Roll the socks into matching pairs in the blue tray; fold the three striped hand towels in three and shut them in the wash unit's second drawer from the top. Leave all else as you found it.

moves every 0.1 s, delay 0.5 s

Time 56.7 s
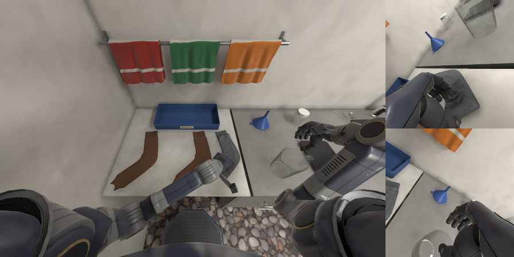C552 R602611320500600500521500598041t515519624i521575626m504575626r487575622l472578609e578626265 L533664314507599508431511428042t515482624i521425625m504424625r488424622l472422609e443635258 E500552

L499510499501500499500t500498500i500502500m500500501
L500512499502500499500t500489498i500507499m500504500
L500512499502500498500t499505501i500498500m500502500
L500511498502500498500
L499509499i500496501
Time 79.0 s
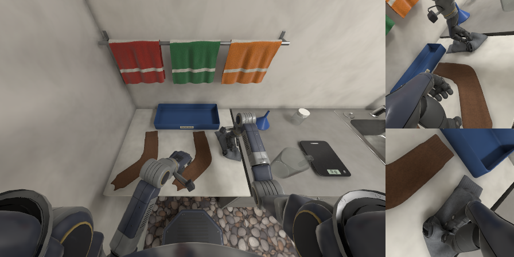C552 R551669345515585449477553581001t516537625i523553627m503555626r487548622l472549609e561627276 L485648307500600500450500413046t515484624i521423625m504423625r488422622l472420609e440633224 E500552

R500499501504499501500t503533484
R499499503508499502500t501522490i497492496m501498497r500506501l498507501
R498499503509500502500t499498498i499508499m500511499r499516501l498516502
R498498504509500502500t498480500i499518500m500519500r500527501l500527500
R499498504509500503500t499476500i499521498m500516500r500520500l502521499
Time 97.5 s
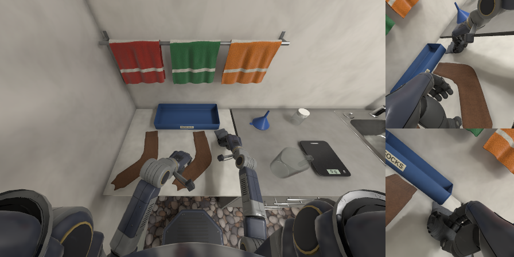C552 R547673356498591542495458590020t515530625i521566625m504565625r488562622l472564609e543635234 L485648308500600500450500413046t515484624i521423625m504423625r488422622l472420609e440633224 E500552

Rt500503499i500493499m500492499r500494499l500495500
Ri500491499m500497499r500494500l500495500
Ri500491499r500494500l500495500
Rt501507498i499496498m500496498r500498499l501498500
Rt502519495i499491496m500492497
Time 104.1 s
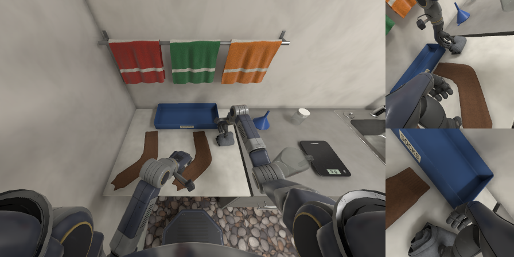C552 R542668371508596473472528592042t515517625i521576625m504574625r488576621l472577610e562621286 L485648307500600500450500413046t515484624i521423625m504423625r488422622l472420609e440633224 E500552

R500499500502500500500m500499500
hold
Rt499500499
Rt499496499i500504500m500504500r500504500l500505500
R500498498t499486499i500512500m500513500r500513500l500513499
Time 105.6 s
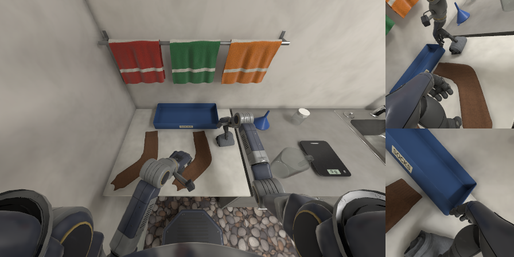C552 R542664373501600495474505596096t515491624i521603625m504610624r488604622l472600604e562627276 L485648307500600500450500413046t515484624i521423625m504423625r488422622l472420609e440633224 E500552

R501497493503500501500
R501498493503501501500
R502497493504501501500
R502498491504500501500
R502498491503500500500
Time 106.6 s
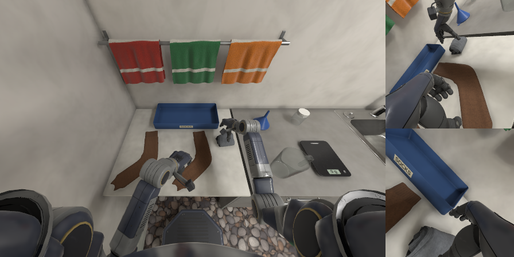C552 R544660367498600507475492596096t515490624i521600626m504604625r488604622l472603603e559632266 L485648307500600500450500413046t515484624i521423625m504423625r488422622l472420609e440633224 E500552

R501499494501500500500
hold
hold
hold
R499503500
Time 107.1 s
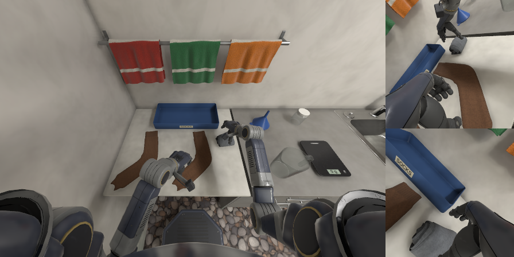C552 R545659363497599513476487596096t515490624i521600626m504604625r488604622l472603603e557634259 L485648307500600500450500413046t515484624i521423625m504423625r488422622l472420609e440633224 E500552

R498507500498500500500
R498510500497500499500
R498512501496500499500
R497513501495500499500
R497513500495500499500
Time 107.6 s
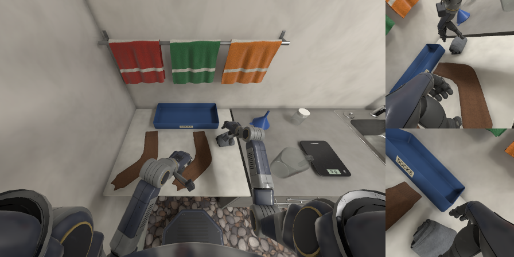C552 R545659363497599513476486596096t515490624i521600626m504604625r488604622l472603603e556634257 L485648307500600500450500413046t515484624i521423625m504423625r488422622l472420609e440633224 E500552

R499512500497500499500
R500511499
R499510499
R499510499499500500500
R500508499
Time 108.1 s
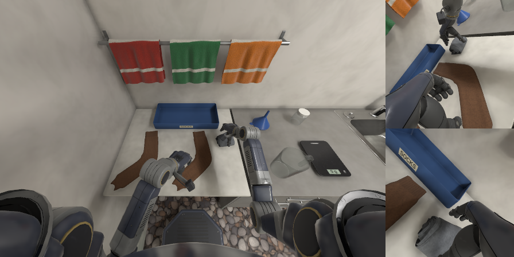C552 R544666363498600506476494597096t515490624i521600626m504604625r488604622l472603603e557634260 L485648307500600500450500413046t515484624i521423625m504423625r488422622l472420609e440633224 E500552

R500506499
R500505499
R499503499
hold
hold
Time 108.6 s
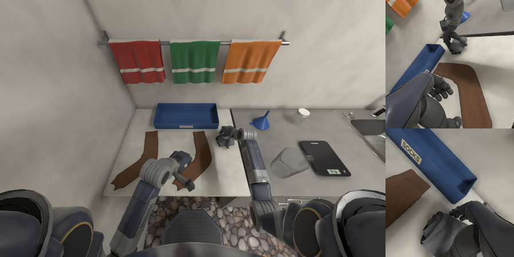C552 R544672363499600503476497597096t515490624i521600626m504604625r488604622l472603603e557633260 L485648307500600500450500413046t515484624i521423625m504423625r488422622l472420609e440633224 E500552

R500499499
hold
Rt500506500i500500499m500495500r500497500l500497502
Rt500514500i500492499m500488500r500489500l500491504
Rt500513500i500493499m500488500r500489500l500491504
Rt500512500i500494499m500488500r500489500l500493503
Rt500514500i500491499m499488500r500489500l500491503
Rt500514500i500489500m499488500r500489500l501484502
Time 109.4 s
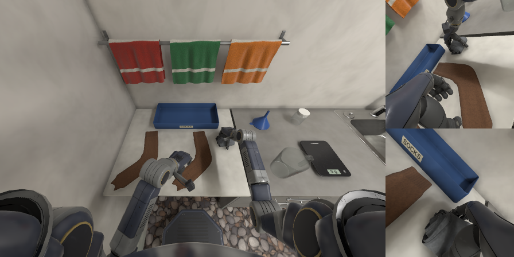C552 R544674363499600503476497597096t515491624i521600626m504604625r488604622l472603603e557634260 L485648307500600500450500413046t515484624i521423625m504423625r488422622l472420609e440633224 E500552

Rt500512500i500489500m500488500r500489500l501485501
Rt500510500i500488500m500488500r500488500l500489500
Rt500509500i500488500m500488500r500488500l500490500
Rt500509500i500488500m500493500r500489500l500496500
Rt500503500i500494500m500495500r500494500l500496500
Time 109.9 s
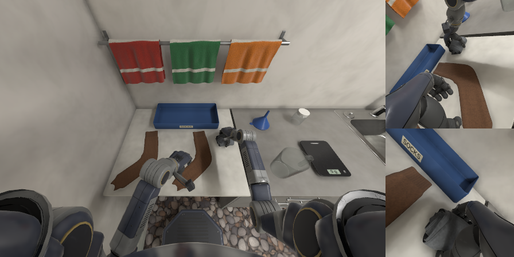C552 R544674363499600503476497597064t515509624i521590626m504586625r488588622l472591608e557634260 L485648307500600500450500413046t515484624i521423625m504423625r488422622l472420609e440633224 E500552

Rt500504500i500495500m500496500r500496499l500497500
Rt500506498i500496499m500498499r500494499l500493500
Rt501519495i500489497m500495498l500494500
Rt502528490i500484495m501492497r500495500l500495500
Rt502522492i500488496
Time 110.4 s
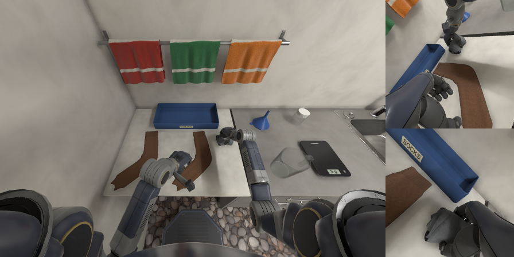C552 R544674363499600503476497597031t515524625i521571626m504569626r488570622l473571610e557634260 L485648307500600500450500413046t515484624i521423625m504423625r488422622l472420609e440633224 E500552

Rt502514495i499491498m500496499r500497500l500498500
Rt501510497i499493498
Rt500507499i500494499m500497500r500497500l500498500
Rt500504499i500495499m500498500
Rt500502500i500497500r500497500l500498500
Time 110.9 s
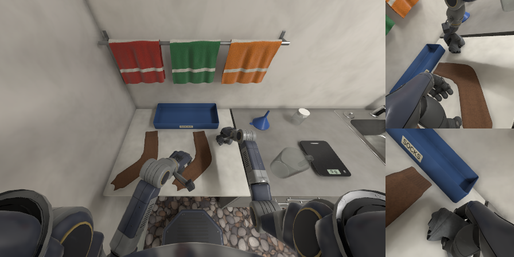C552 R544674363499600503476497597013t515535622i521563624m504564624r488563621l472564610e557634260 L485648307500600500450500413046t515484624i521423625m504423625r488422622l472420609e440633224 E500552

Rt500502500
Rt500501500i500498500m500499500
Rt500501500
Rr500498499l500499500
Rt500501500
Ri500499500
hold
hold
hold
Rt500501500
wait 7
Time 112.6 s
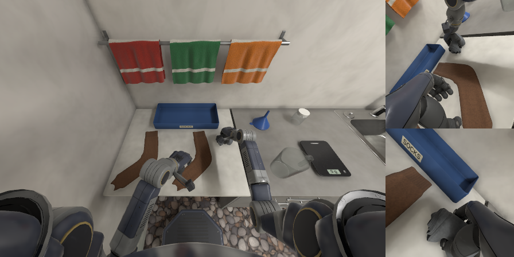C552 R544674363499600503476497597019t515528625i521563626m504563625r487558622l472559610e557634260 L485648307500600500450500413046t515484624i521423625m504423625r488422622l472420609e440633224 E500552

R500497499
R500495499
R500491499
R500488499
R500485499
R499484499
R499482499
R500481499
R499480501e507497507
R498478503500501500500
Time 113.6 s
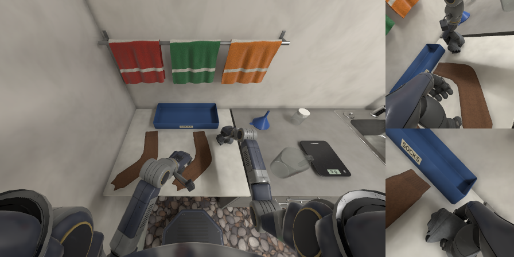C552 R544670363499600503476497597019t515528625i521563626m504563625r487558621l472559610e557633261 L485648307500600500450500413046t515484624i521423625m504423625r488422622l472420609e440633224 E500552

R497477506500502500500
R494476508
R494476509500501500500
R495477509500501500500
R496482507
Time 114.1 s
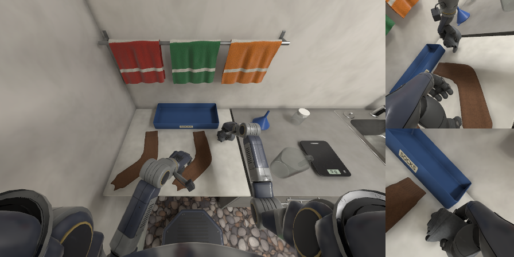C552 R544660364499600503476497597019t515528625i521563626m504563625r487558621l472559610e560632264 L485648307500600500450500413046t515484624i521423625m504423625r488422622l472420609e440633224 E500552

R496487504500501500500
R498493502
hold
R500499499
hold
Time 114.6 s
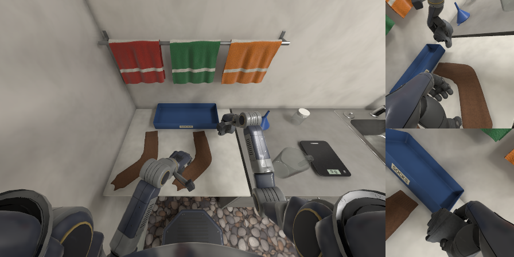C552 R542649368499600503478497598019t515528625i521563626m504563625r487558621l472559610e561629271 L485648307500600500450500413046t515484624i521423625m504423625r488422622l472420609e440633224 E500552

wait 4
B501501500
B502502500
B502503500
B503505500
B504506500
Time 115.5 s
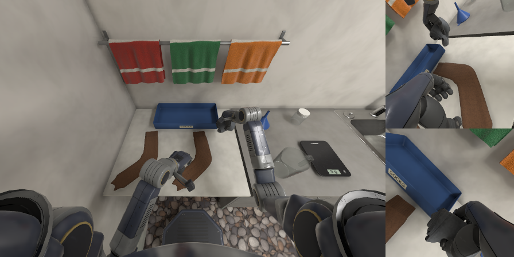C552 R541645370499600503479497598019t515528625i521563626m504563625r487558621l472559610e562628274 L485648307500600500450500413046t515484624i521423625m504423625r488422622l472420609e440633224 E500552

B505507500
B505507500
B505507500
B506508500
B506509500
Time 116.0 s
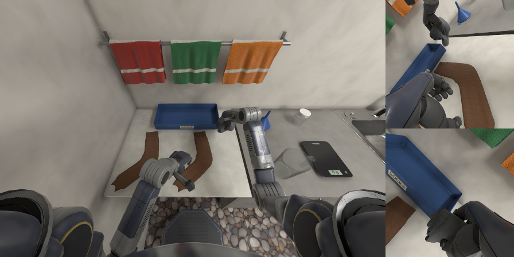C552 R541645370499600503479497598019t515528625i521563626m504563625r487558621l472559610e562628274 L485648307499600500450500413046t515484624i521423625m504423625r488422622l472420609e440633224 E500552

B506508500
B506508500
B505508500
B505507500
B504506500
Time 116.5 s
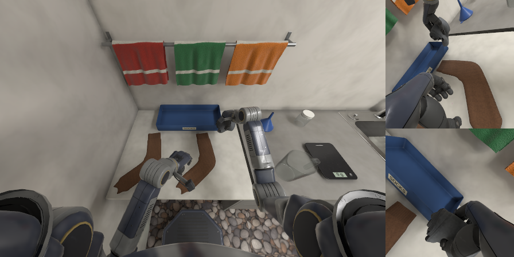C552 R541645370499600503479497598019t515528625i521563626m504563625r487558621l472559610e562628274 L485648307499600500450500413046t515484624i521423625m504423625r488422622l472420609e441633224 E500552

B504505500
B503504500
B502503500
B501502500
hold
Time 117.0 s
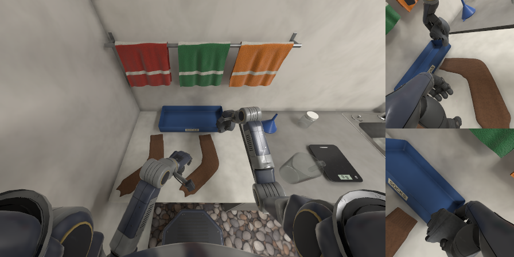C552 R541645369499600503479497598019t515528625i521563626m504563625r487558621l472559610e562628274 L485648307500600500450500413046t515484624i521423625m504423625r488422622l472420609e441633224 E500552

B501502500
B502503500
B504505500
B505506500
B505507500
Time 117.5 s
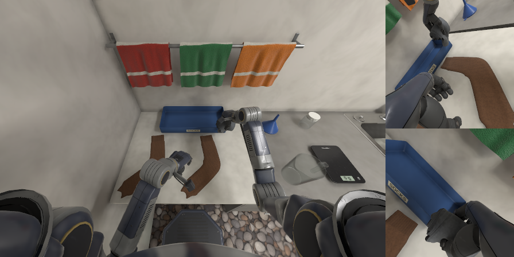C552 R541645369499600503479497598019t515528625i521563626m504563625r487558621l472559610e562628274 L485648307500600500450500413046t515484624i521423625m504423625r488422622l472420609e441633224 E500552

B505508500
B505508500
B505506500
B503504501
B502503500
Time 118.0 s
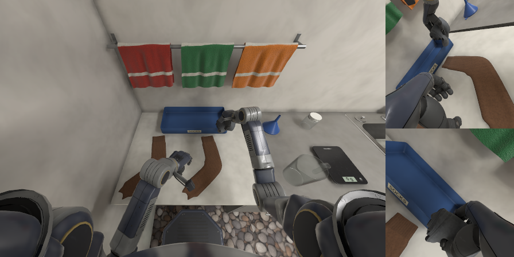C552 R541646370499600503479497598019t515528625i521563626m504563625r487558621l472559610e562628274 L485648307500600500450500413046t515484624i521423625m504423625r488422622l472420609e441633224 E500552

hold
hold
hold
R497497503
R494495509
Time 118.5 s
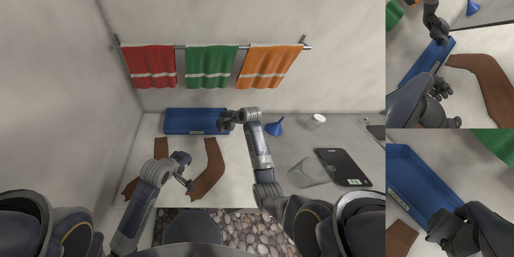C552 R541646369499600503479497598019t515528625i521563626m504563625r487558621l472559610e562628274 L485648307500600500450500413046t515484624i521423625m504423625r488422622l472420609e441633224 E500552

R492493515501501500500
R490493518501502500500
R489493520501502500500
R488494522
R489496523502501500500
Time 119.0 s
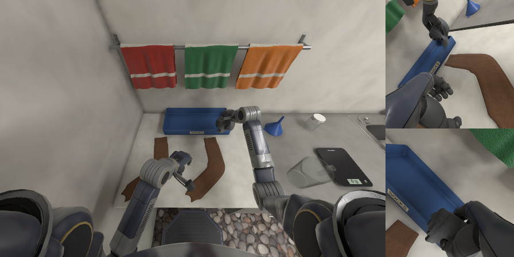C552 R540645371499600503479497598019t515528625i521563626m504563625r487558621l472559610e562628275 L485648307500600500450500413046t515484624i521423625m504423625r488422622l472420609e440633224 E500552

R490498523502502500500
R491500523502502501500
R491502523503501500500
R491505522503501500500
R492507522
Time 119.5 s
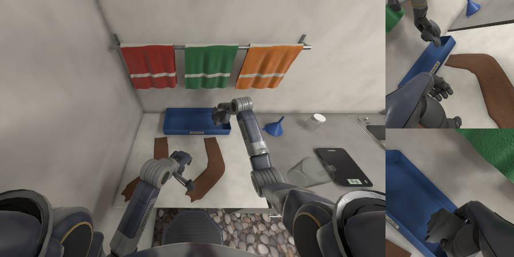C552 R534642383499600505482495598019t515528625i521563626m504563625r487558621l472559610e561621287 L485648307500600500450500413046t515484624i521423625m504423625r488422622l472420609e440633224 E500552

R493508521502501500500
R494508519503501500500
R496507514
R497505509502501501500
R499502504
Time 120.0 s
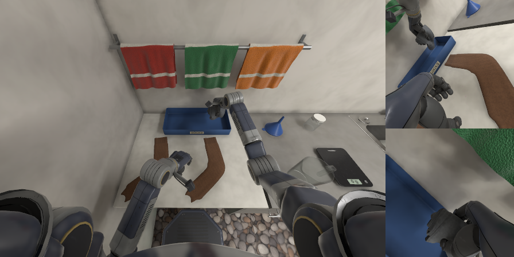C552 R529644397499600507484492598019t515528625i521563626m504563625r487558621l472559610e558615295 L485648307500600500450500413046t515484624i521423625m504423625r488422622l472420609e440633224 E500552

R500500500
hold
hold
R499504500
R499510500500501500500
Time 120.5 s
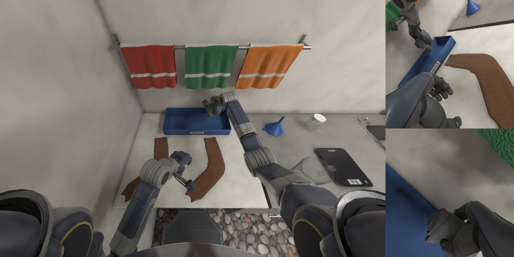C552 R527648404498599510486489598019t515528625i521563626m504563625r487558621l472559610e555612299 L485648307500600500450500413046t515484624i521423625m504423625r488422622l472420609e440633223 E500552

R499515500
R499518500500501500500
R499519500500502500500
R499519499
R499518498500502500500
R500515497
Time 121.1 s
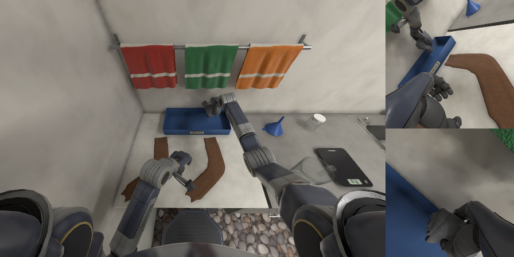C552 R527651405498599511487489599019t515528625i521563626m504563625r487558621l472559610e555612299 L485648307500600500450500413046t515484624i521423625m504423625r488422622l472420609e440633224 E500552

R500513496501502499500
R500512494501503500500
R500511492500502500500
R501510492500502500500
R501509492500502500500
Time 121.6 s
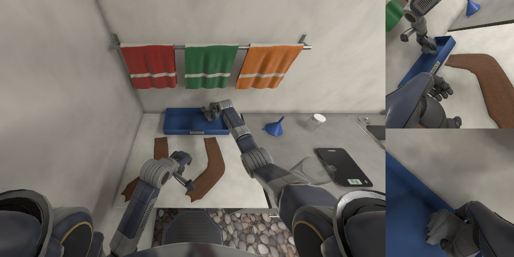C552 R527663405499599510490490599019t515528625i521563626m504563625r487558621l472559610e553613298 L485648307500600500450500413046t515484624i521423625m504423625r488422622l472420609e440633224 E500552

R501508491499502500500
R501506491
R500506491499501500500
R500504493499501500500
R500502495
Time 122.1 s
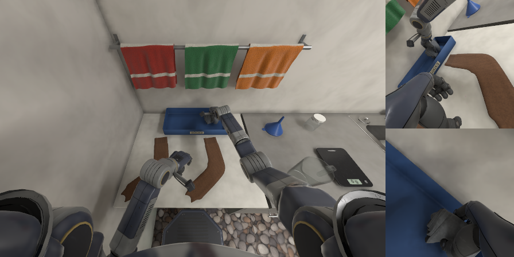C552 R527669402499599511494489599019t515528625i521563626m504563625r487558621l472559610e552616296 L485648307500600500450500413046t515484624i521423625m504423625r488422622l472420609e440633224 E500552

R500501497500501500500
R500500498r500499500
hold
hold
hold
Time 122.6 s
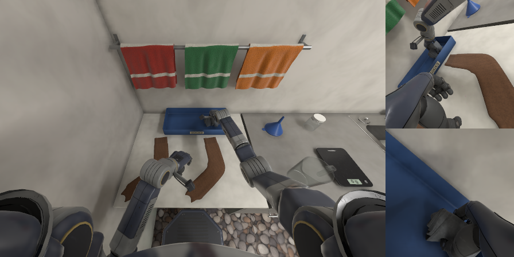C552 R527672398499600509496491600019t515528625i521563626m504563625r487558621l472559610e552618293 L485648307500600500450500413046t515484624i521423625m504423625r488422622l472420609e440633224 E500552

Rt500496500i500506500m500506501r500507501l499507501
Rt500484501i500518501m500519502r500517502l499521502
Rt500477499i500522500m500523500r500529500l500528499
Rt500480499i500520499r501522499l502522497
Rm500511499l502513497
Rr500507499
Rt500499500
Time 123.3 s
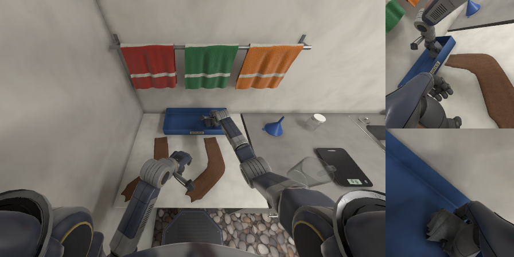C552 R527672398499600509497491600025t515526625i521567626m504566626r487562622l471564611e552619292 L485648307500600500450500413046t515484624i521423625m504423625r488422622l472420609e440633224 E500552

hold
hold
hold
hold
hold
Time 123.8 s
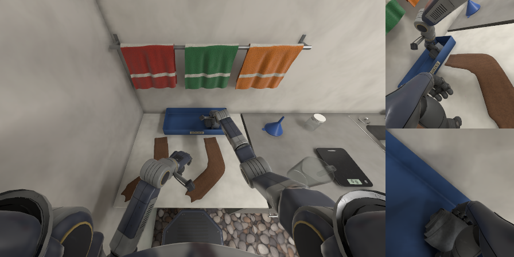C552 R527672398500600509497491600072t515503624i521590625m504590625r488590622l473591609e552619292 L485648307500600500450500413046t515484624i521423625m504423625r488422622l472420609e440633224 E500552

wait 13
R500497499
R500494499
R500490499
R500487498
R500484498
R499482499e505497503
R499480500
R500479499
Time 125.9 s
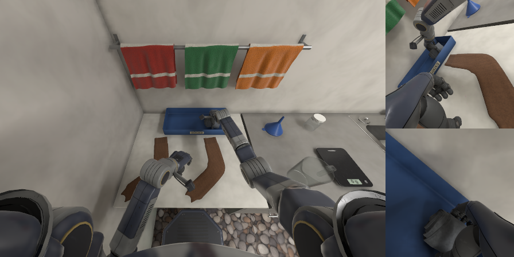C552 R527670398500600509497491600072t515503624i521590625m504590625r487591622l473591609e553619292 L485648307500600500450500413046t515484624i521423625m504423625r488422622l472420609e440633224 E500552

R498478496500498500500
R496476493500497500500
R494476489500497500500
R493477487
R494482489500498500500
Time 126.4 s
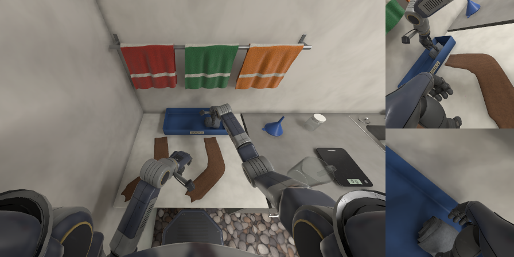C552 R527661398500600509497491600072t515503624i521590625m504590625r487591622l473590609e554618293 L485648307500600500450500413046t515484624i521423625m504423625r488422622l472420609e440633224 E500552

R495487492
R497492495
R499497498
hold
hold
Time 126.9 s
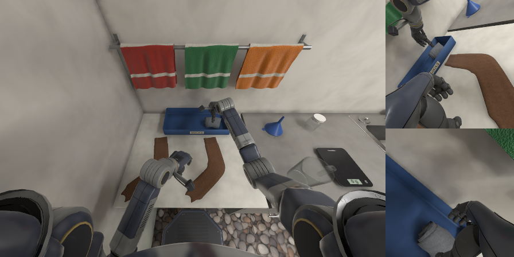C552 R524648393499600509492491599072t515503624i521590625m504590625r487591622l473590609e555619291 L485648307500600500450500413046t515484624i521423625m504423625r488422622l472420609e440633224 E500552

R493498495500498500500t500505500i500495500m500496500r500496500l500496500 L493500497500498500500t500501500i500499500m500499500r500499500l500499500
R484498491499497500500t500512500i500487500m500488500r500488500l500488500 L485500496500496500500
R476498487499496499500t500512500i500487500m500488500r500488500 L477500494500494500500
R470498484500495499500t499500500i500498500m500497500r500493500l499497499 L471500493500492500500
R466498482500494500500t500508499i500496500m500498499r500495500l499499499 L468501492500491500500
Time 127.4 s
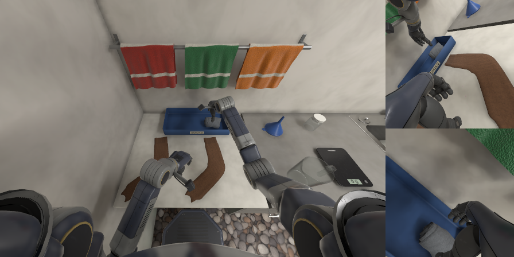C552 R524647392499600509491491599072t515503624i521590625m504590625r487591622l473590609e555619291 L485648307500600500450500413046t515484624i521423625m504423625r488422622l472420609e440633224 E500552

R464498481499493500500t500501500m500496500 L467502492500491500500
R463498482499493500500t500504500l500498500 L467502492500490500500
R464499483499493500500t500506500i500497500m500498500 L469503493500490500500
R464499483499493500500t501519497i500491499m500496499 L470503493500490500500
R464499483499494500500t500503500i500498500m500499500 L471504492500490500500
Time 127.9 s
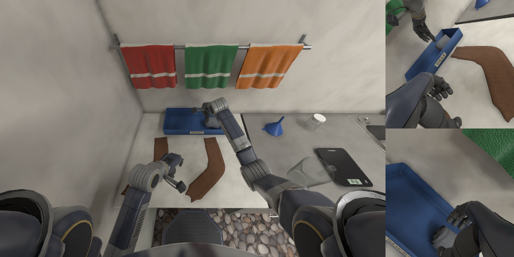C552 R510646385499600508483492598052t515513624i521579625m504580625r487578622l473580609e552621290 L472648304500600500461500408048t515484624i521422625m504422625r488421621l472419609e443629213 E500552

R465499484499494500500t500495500i500503500 L472504492500491501500
R465499484499493500500m500502500 L473504492500491500500
R465500485500494500500m500501500 L474504492500491500500
R466501485500496500500e489495505 L476505492501492500500
R466505486500497500500 L477507492501494501500
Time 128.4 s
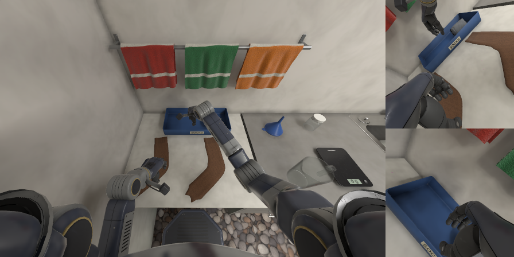C552 R490646376499600506471494595029t516528623i521570625m504574625r487576622l472578609e546621290 L455650301500600500480500402048t515485624i521422625m504422625r488421621l472419609e449622202 E500552

R466509486500497501500 L477509492500495501500
R466513486 L478511492501495500500
R467516487501498500500 L479513492501495500500
R467519488501498500500 L480514492501495500500
R468522488501498501500 L482514493501495500500
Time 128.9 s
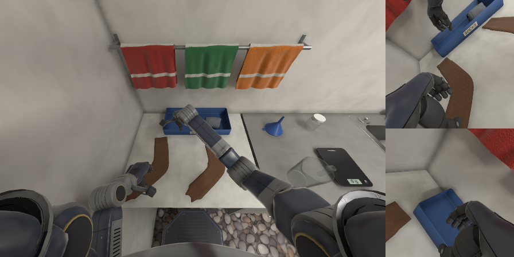C552 R471647368499600505462495592042t515518624i521576625m504575625r487576622l472578609e540618292 L441653297500600501494501400048t515485624i521422625m504422625r488421621l472419609e454617197 E500552

R471521489501498501500 L484514493500496500500e506499499
R475520490 L487513494500496501500
R481516493501499501500 L490511495501497501500
R486511495 L494507496501498500500
R493504497 L498503498
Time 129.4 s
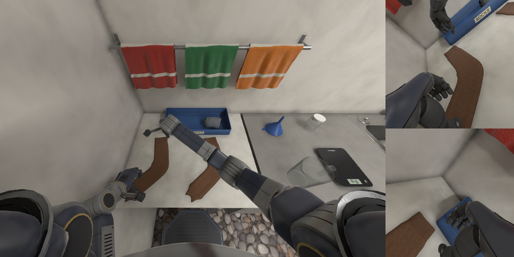C552 R454655363498600506458494591042t515518624i521576625m504575625r487576622l472578609e532617292 L430660294500600502503502400048t515485624i521422625m504422625r488421621l472419609e456615195 E500552

R499500498500500500500
hold
L501499499
hold
hold
